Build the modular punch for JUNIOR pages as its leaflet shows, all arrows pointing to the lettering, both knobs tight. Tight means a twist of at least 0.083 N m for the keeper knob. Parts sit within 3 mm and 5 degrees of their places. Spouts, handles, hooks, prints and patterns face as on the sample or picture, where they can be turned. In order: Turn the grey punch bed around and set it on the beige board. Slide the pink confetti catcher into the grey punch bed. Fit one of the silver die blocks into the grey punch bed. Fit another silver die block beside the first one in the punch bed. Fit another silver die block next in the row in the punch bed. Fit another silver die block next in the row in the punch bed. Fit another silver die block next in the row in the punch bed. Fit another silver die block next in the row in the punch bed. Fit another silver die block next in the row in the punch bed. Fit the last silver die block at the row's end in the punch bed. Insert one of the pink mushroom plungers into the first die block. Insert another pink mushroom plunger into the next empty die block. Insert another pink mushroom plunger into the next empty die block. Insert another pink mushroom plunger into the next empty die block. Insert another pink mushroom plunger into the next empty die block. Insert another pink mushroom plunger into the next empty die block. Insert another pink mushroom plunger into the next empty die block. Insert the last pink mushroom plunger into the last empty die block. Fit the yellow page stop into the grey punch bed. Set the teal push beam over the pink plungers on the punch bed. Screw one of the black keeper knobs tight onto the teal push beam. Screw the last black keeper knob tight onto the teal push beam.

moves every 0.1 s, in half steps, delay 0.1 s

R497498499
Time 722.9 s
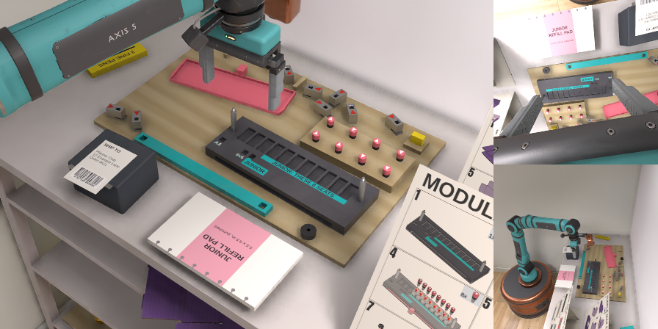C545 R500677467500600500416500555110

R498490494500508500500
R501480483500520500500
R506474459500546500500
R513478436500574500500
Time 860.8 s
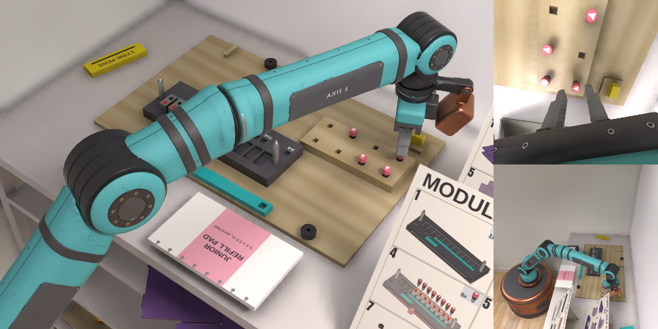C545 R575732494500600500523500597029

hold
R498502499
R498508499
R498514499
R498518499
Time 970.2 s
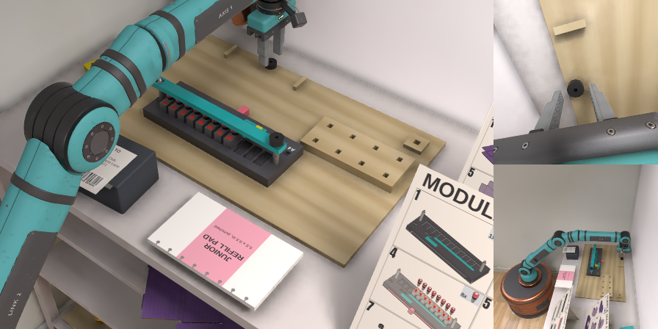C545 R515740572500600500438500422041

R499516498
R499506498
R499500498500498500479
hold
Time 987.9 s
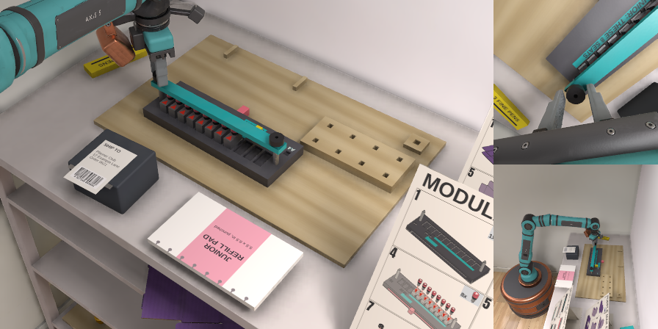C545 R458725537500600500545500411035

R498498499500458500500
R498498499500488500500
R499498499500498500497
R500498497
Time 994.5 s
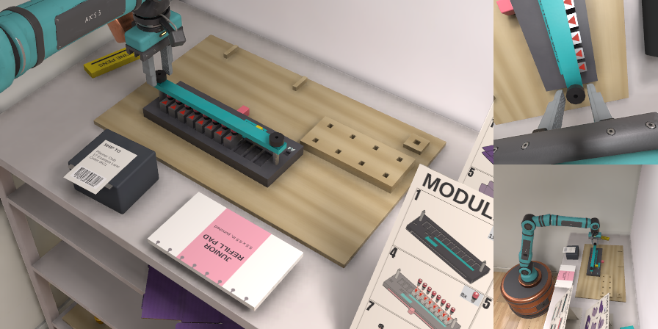C545 R458725537501600500446501416035

R501498497500366500500
R499498498500366500500
R500496498500366500500
R500498500500374500500
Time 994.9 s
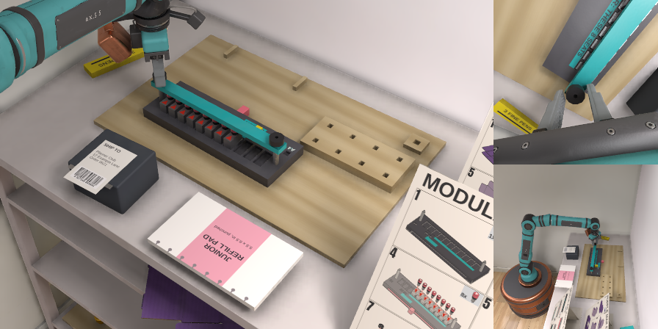C545 R458725537500600500526500403035

R501498498500414500500
R499498497500458500500
hold
R499498499500498500497
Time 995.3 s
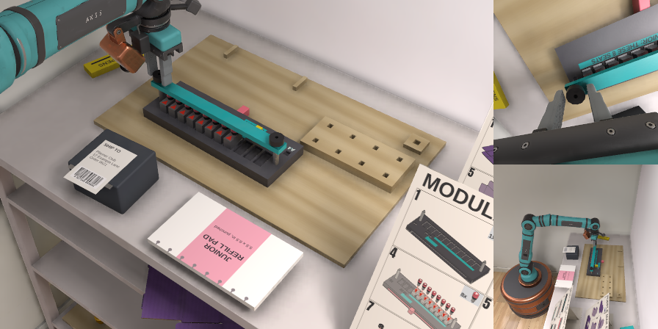C545 R459725537500600500568500427035

hold
R499496499500500500497
hold
R500496497500500500497
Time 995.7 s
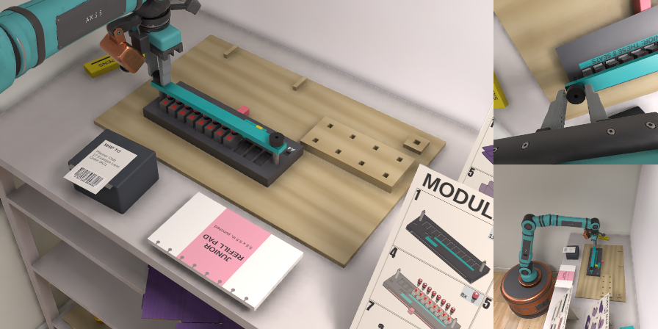C545 R458725537500600500568500427029

hold
R499498499500500500497
hold
R499498499500508500500
R499498499500546500500
R499498499500590500500
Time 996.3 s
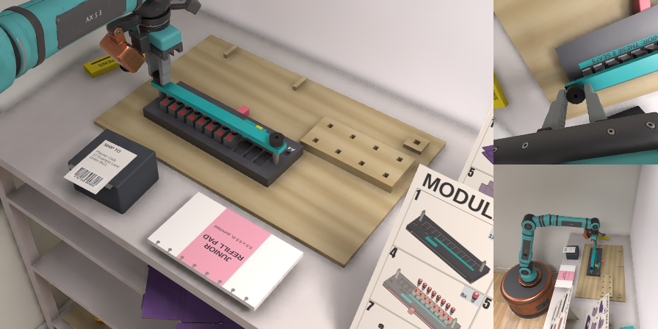C545 R458725537500600500568500427027

R498498499500622500500
R499498497500632500500
R499498497500634500500
R500498498500634500500
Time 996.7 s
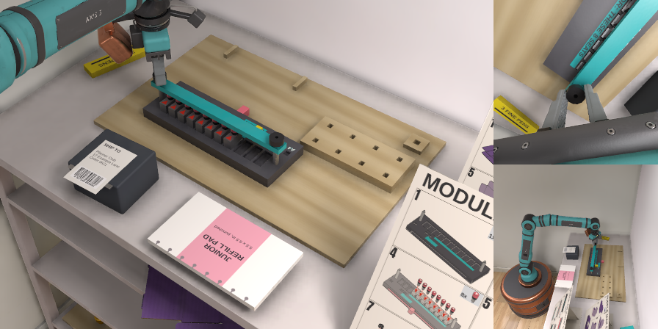C545 R458725537500600500510500400027

R500498498500634500500
R499498498500634500500
R499498498500634500500
R499498499500634500500
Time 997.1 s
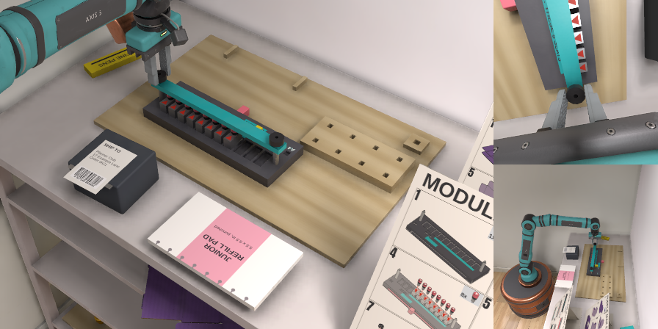C545 R458725537500600500433500426027

R498498499500634500500
R499498497500634500500
R498498498500634500500
R500498498500634500500
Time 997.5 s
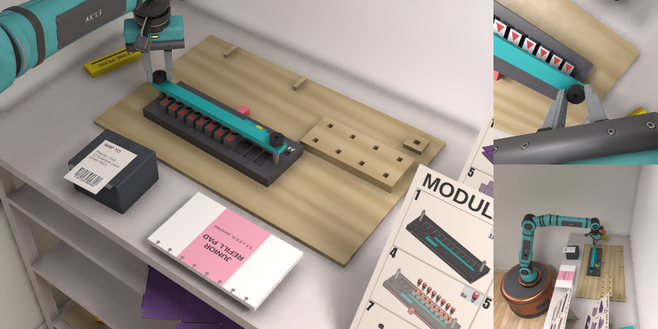C545 R458725537500600500400500500027

R500498498500634500500
R499498498500634500500
R499498498500634500500
R499498499500634500500
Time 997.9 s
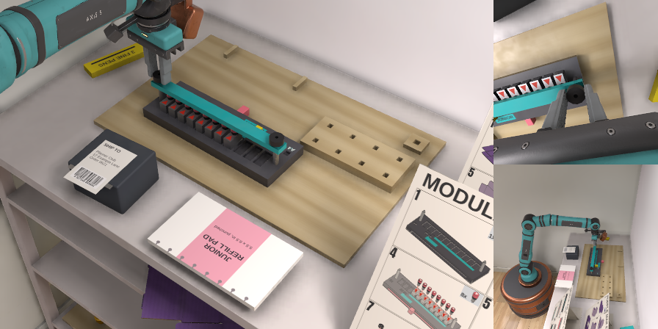C545 R458725537500600500425500567027

R498498499500634500500
R499498497500634500500
R498498498500634500500
R500498498500634500500
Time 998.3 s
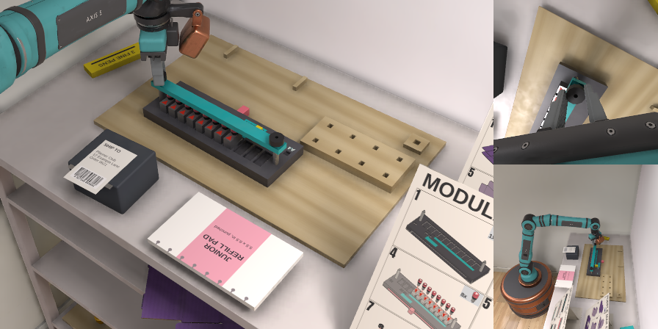C545 R458725537500600500510500600027

R499498498500634500500
R499498498500634500500
R499498499500634500500
R498498499500626500500
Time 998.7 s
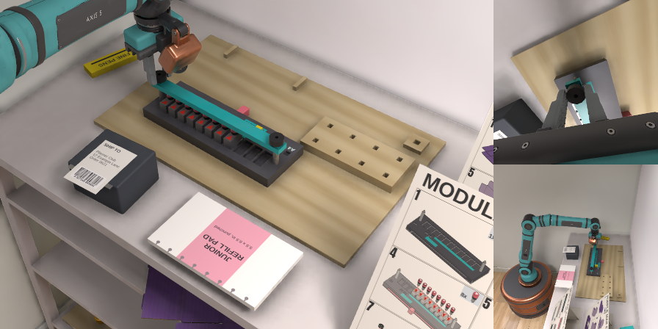C545 R458725537500600500580500560027

R498498499500588500500
R499498498500544500500
hold
hold
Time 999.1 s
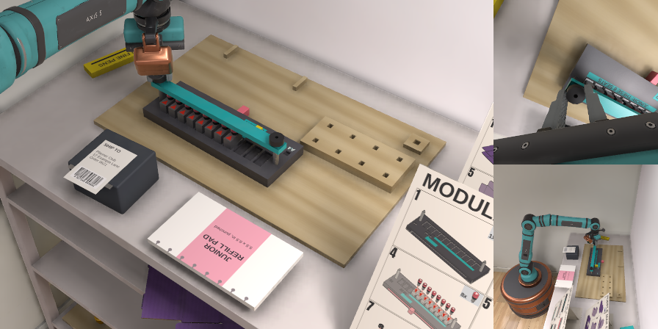C545 R458725537500600500600500505027

hold
R500498498500494500508
R500498498500482500500
R500498498500450500500
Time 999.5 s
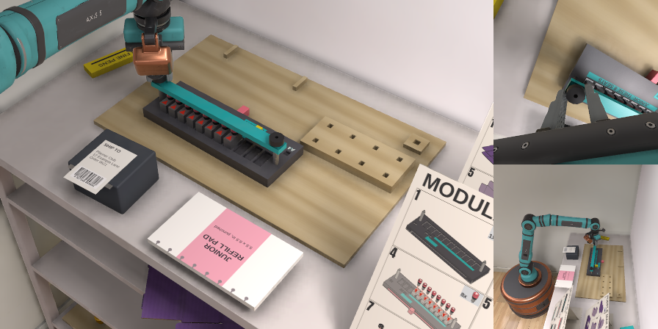C545 R458725537500600500600500506035

R498498498500414500500
R498498498500386500500
R498498499500374500500
R500496500500368500500
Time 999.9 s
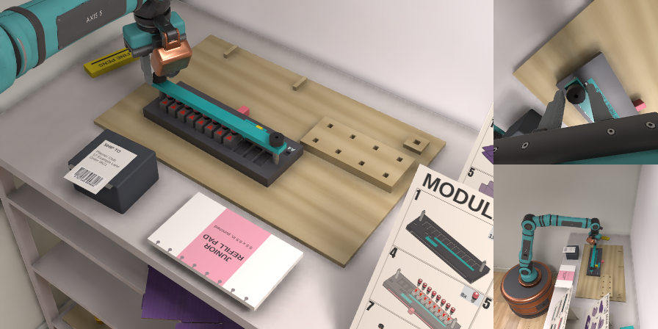C545 R458725537500600500583500556035

R498496499500366500500
R500496497502366499500
R499498498502366499500
R499498498502366499500
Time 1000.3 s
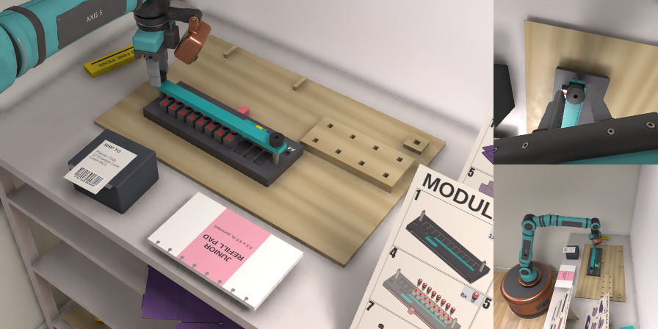C545 R458725537500600500515500599035

R500498498500366500500
R500498498500366500500
R499496497500366500500
R498498499500366500500
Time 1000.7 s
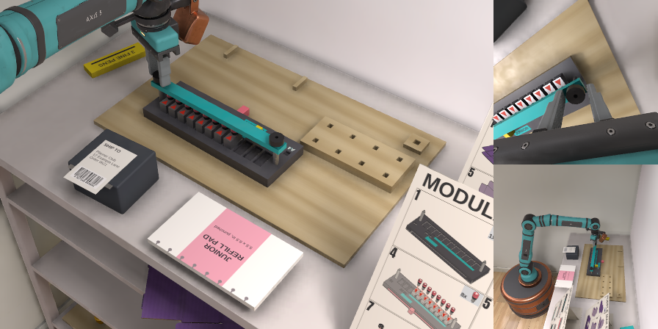C545 R459725537500600500437500577035

R499496499500366500500
R499498498500366500500
R499498498500366500500
R500498498500366502500
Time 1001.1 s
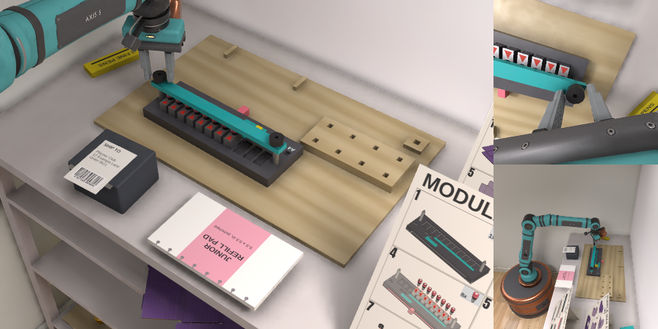C545 R458725538501600500400501505035

R500498498500366502500
R501498498500366500500
R499496497500366500500
R500496497500366500500
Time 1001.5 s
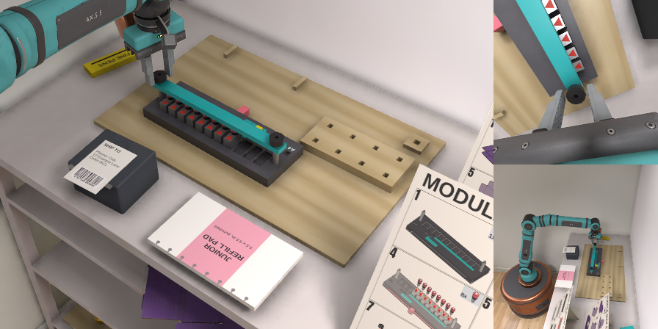C545 R458725538500600500429500429035

R499496498500366500500
R499498498500366500500
R499498498500366500500
R500498498500366500500
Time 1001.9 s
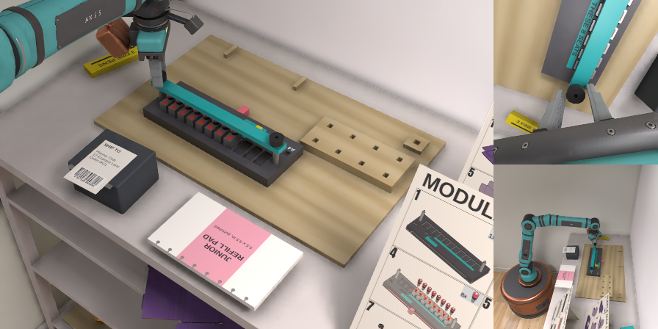C545 R458725537500600500505500400035

R500498498500374500500
R499498497500412500500
hold
hold
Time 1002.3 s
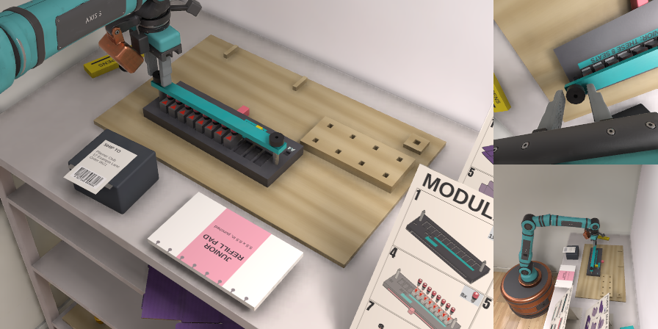C545 R458725537500600501564500423035

R500496500500498500497
hold
R500498500500500500497
R500498497
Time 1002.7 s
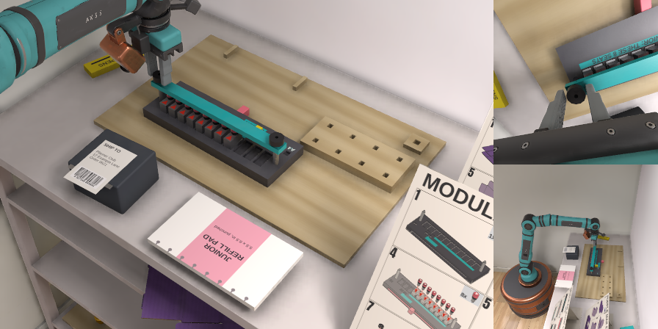C545 R458725538500600500569500427030

R500498497500502500497
hold
R499498499500500500497
hold
R499498499500508500500
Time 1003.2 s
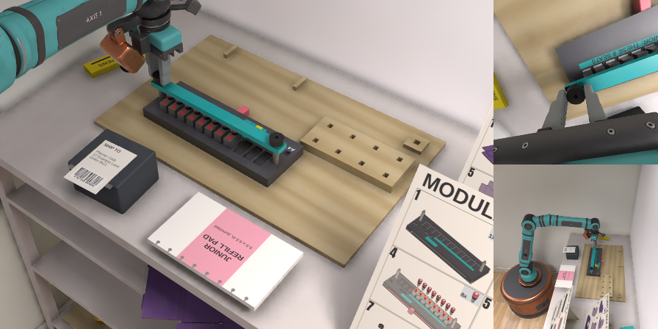C545 R459725537500600500568500427027

R499498499500546500500
R499498499500590500500
R498498499500622500500
R499498497500632500500
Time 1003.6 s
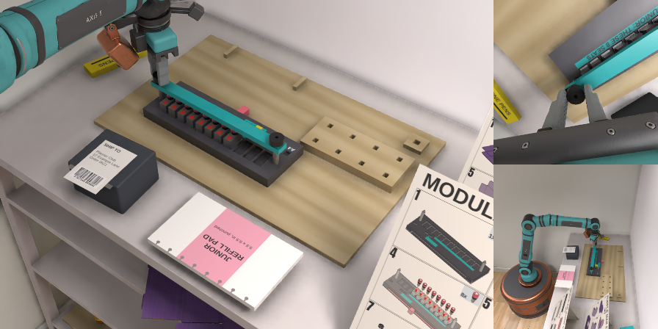C545 R459725537500600500540500408027

R499498497500634500500
R498498498500634500500
R498498498500634500500
R497498499500634500500
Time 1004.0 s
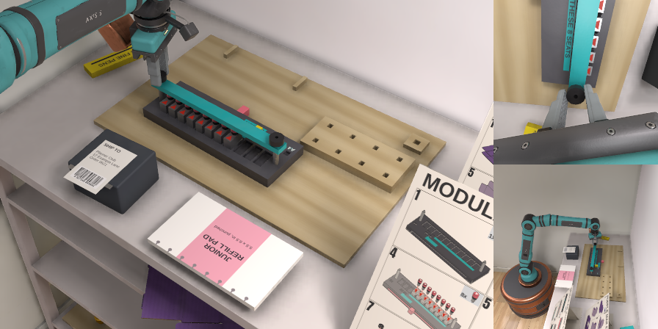C545 R459725537500600500468500405027

R499498498500634500500
R499498499500634500500
R498498499500634500500
R498498499500634500500
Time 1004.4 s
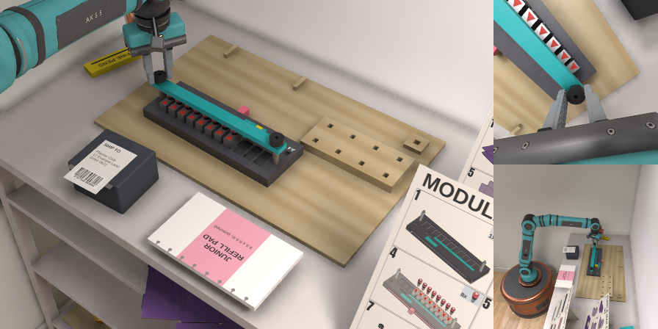C545 R459725537500600500405500469027

R498498500500634500500
R500498500500634500500
R500498500500634500500
R500496500500634500500
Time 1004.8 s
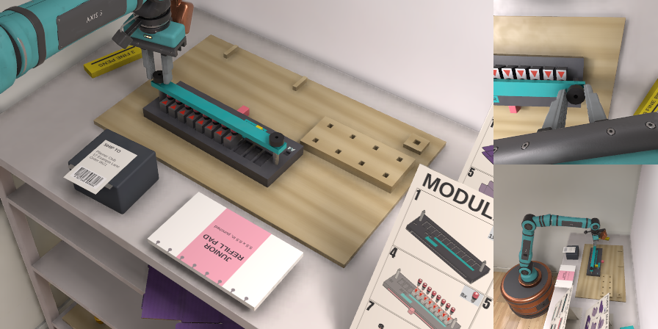C545 R458725537500600500413500550027

R499498498500634500500
R499498499501634499500
R498496499500634500500
R501496498500634500500
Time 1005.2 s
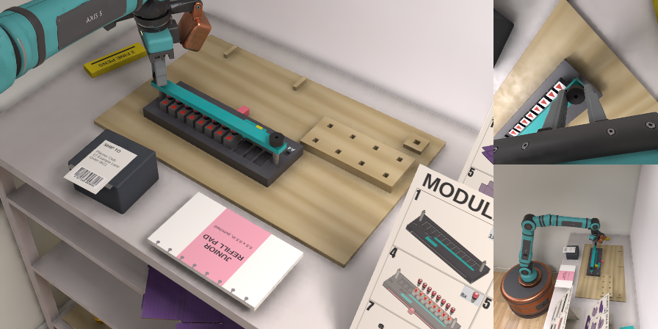C545 R458726537500600500479500598027

R500496498500634500500
R500496498500634500500
R499496498500634500500
R499496498498634501500
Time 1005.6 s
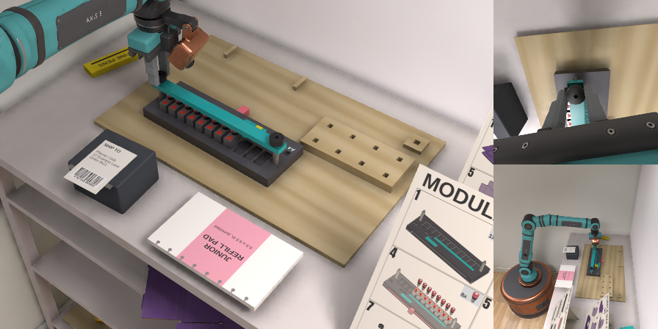C545 R458726537500600500549500587027

R499496499499634501500
R500496497500626500500
R499496497500588500500
hold
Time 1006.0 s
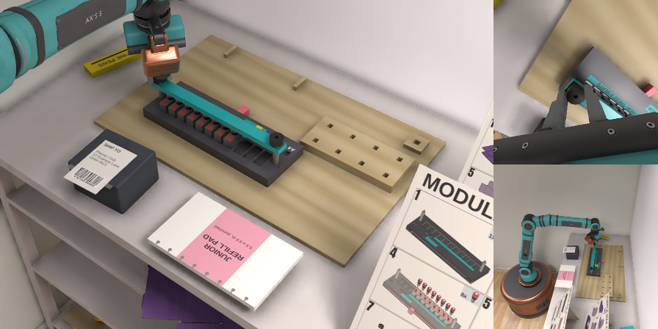C545 R458726538500600501599500515027

hold
R498496498500502500500
hold
hold
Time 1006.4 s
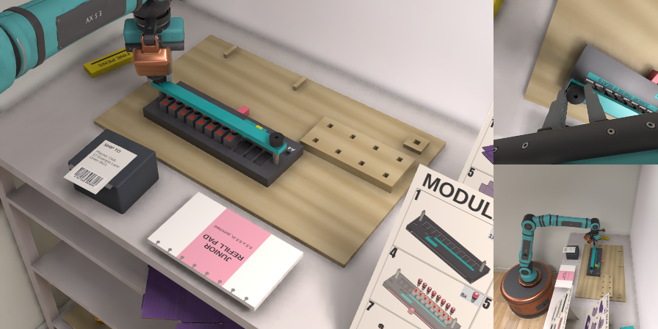C545 R458726538500600500600500504027

R500496498500494500509
R500496498500482500500
R500498498500450500500
R498500498500416500500
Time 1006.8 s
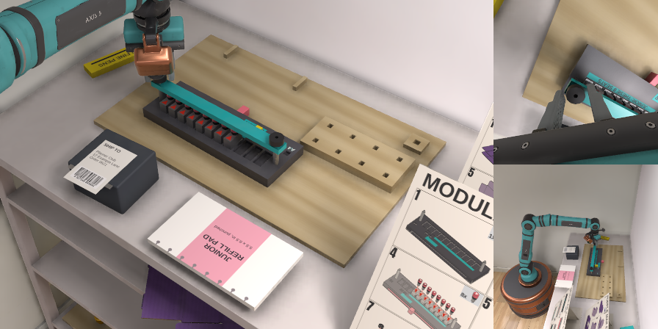C545 R458725537500600500599500510036

R498500498500388500500
R499498497500376500500
R499496497500370500500
R501496498500368500500
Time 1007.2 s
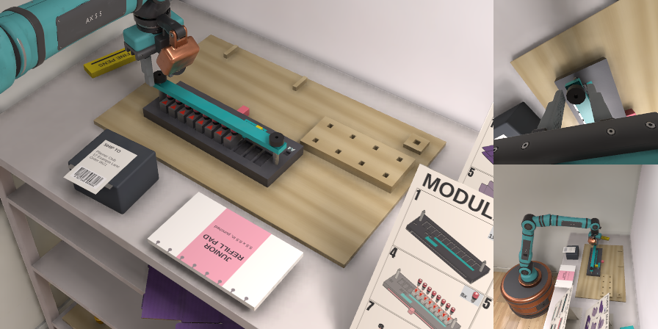C545 R458726537500600500578500563036

R499496498500368500500
R499498498500368500500
R499498498500368500500
R500498498500368500500
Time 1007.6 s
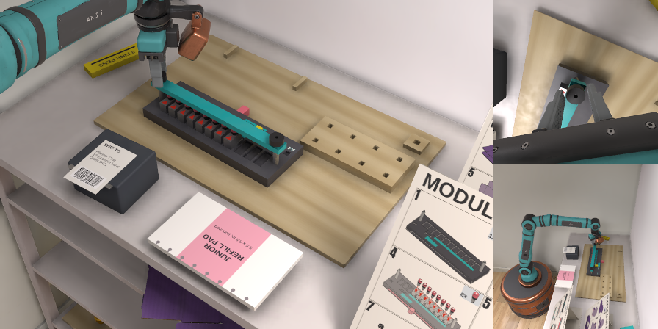C545 R458726537500600500497500600036

R500498498502368500500
R499498497502368501500
R499496497502368501500
R499496499500368500500
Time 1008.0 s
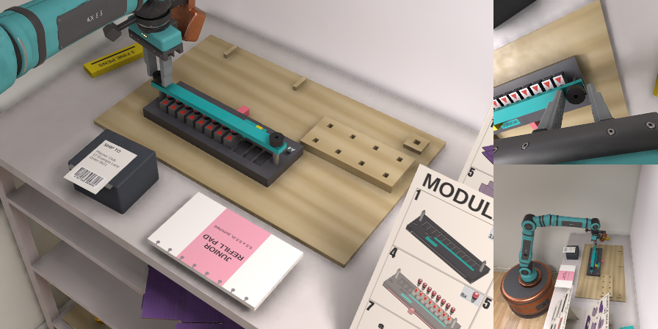C545 R458726537500600500424500565036

R500498500502368499500
R499498498502368499500
R500498498500368500500
R500496498500368500500
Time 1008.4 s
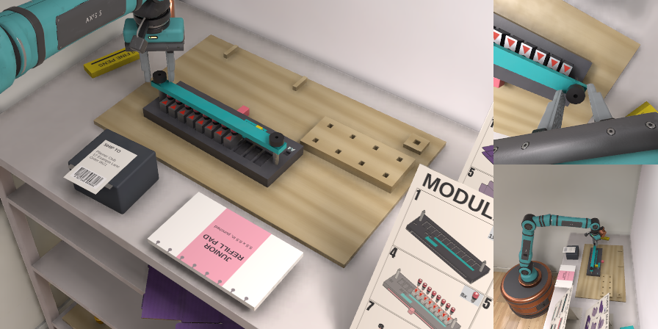C545 R458726537500600500401500489036

R500498498500368500500
R499498497500368500500
R500498497500368500500
R499498499500368500500
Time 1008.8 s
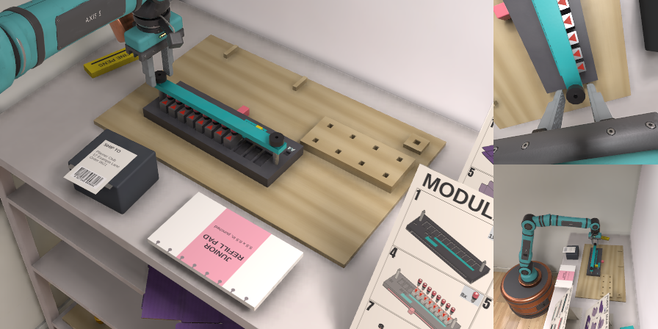C545 R458726537501600500440500420036

R500498500500368500500
R499496498500376500500
R500496498498414500500
R500496498498456500500
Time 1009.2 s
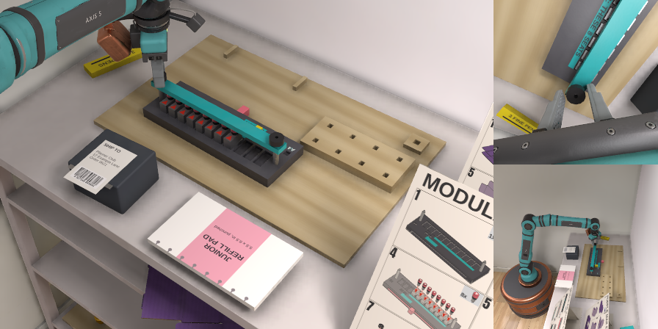C545 R458726537500600501515501401036

hold
R499498498500498500497
R499498498
R499498498500502500497
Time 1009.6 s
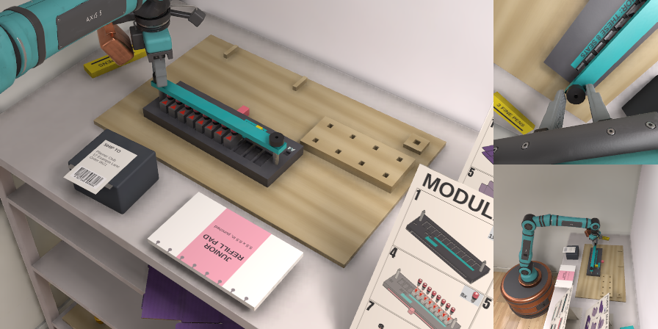C545 R458726537500600500526500403033

hold
R501498498500500500497
hold
R501498498502500501497
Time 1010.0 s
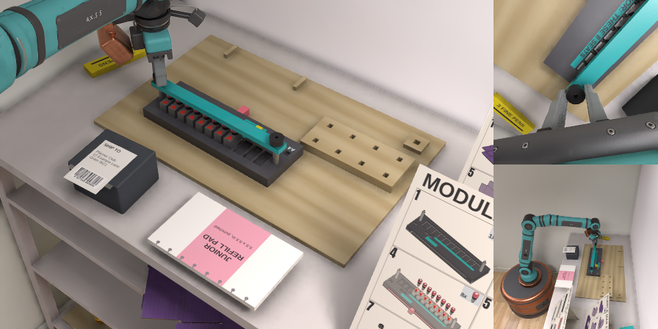C545 R458726537500600500526500403028

hold
R498498499500508500500
R498498499500542500500
R498498500500580500500
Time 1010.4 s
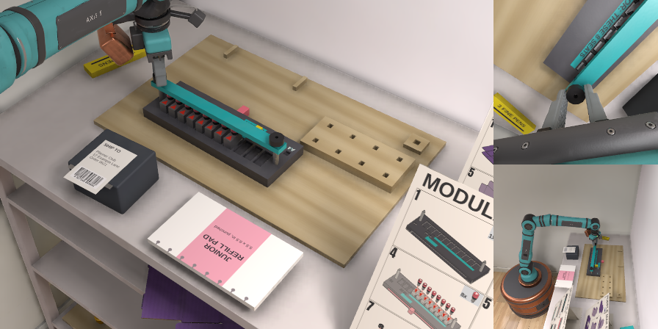C545 R458726537500600500525500403027

R500498498500608500500
R500498498500618500500
R500498498502620500500
R499498498502620499500
